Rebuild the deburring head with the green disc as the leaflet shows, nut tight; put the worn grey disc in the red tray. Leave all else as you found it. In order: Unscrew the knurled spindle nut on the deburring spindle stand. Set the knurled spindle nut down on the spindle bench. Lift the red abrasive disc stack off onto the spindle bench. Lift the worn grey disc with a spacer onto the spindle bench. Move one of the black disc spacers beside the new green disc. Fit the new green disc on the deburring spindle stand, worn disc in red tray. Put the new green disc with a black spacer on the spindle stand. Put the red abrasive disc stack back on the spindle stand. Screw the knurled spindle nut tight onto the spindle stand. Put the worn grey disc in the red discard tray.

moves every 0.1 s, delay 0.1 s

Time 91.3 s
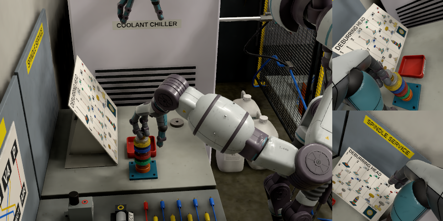C530 R476644668500600500403500475119t521486652i530630654m506630655e568553763 L486712569500600501573500431055t521481653i530411654m506402653e600697509

L488503512500486500500i499488501
L494503520500486500500i500484501m500502501
L501503529499486500500i502483501
L508501535499487500500i502484501
L515500534499488500500
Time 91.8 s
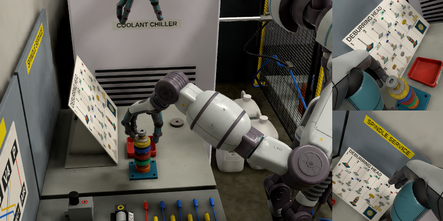C530 R475645667500600500403500475119t521486652i530630654m506630655e568553763 L482713576501600501588500452063t521482653i528395655m506402655e598700512

L517498526499488500500i502502500
L518500519500488500500i501507500
L518501510500487500500i500508500m501508498
L516501501500487500500m501509498
L513501493500486500500m500511498
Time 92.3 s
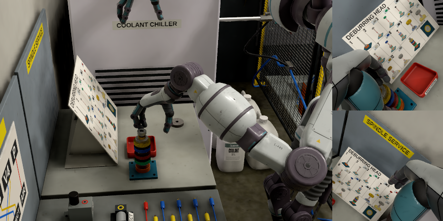C530 R476645668500600500403500475119t521486652i530630654m506630655e568553763 L491713588500600501596500473062t521482653i530401655m507397655e598705516

L508500484500486500500m499509498
L503500477500485500500m498507499
L497502472499484500500
L493505476500485499500m498496502
L488503483500486499500m498496501
